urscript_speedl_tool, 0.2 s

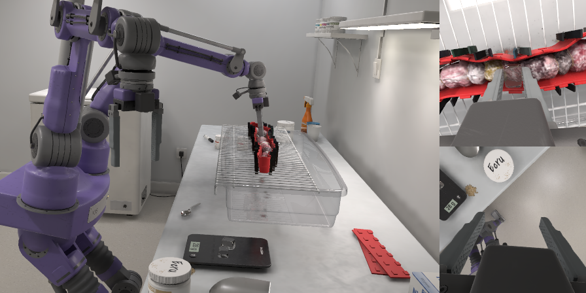R -155 248 930, 0 100 0, -76 0 -65, 80. L 181 358 1819, 18 98 -2, -13 0 -99, 26. Camera 561, 1 23 97, 100 -6 0

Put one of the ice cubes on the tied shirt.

speedl(in_tool([0.000, 0.000, 0.000, 0.00, 0.00, 0.00]), a=5) # right
rq_move(0) # right
speedl(in_tool([-0.003, 0.000, 0.013, 0.00, 0.00, 0.00]), a=5) # left
rq_move(201) # left
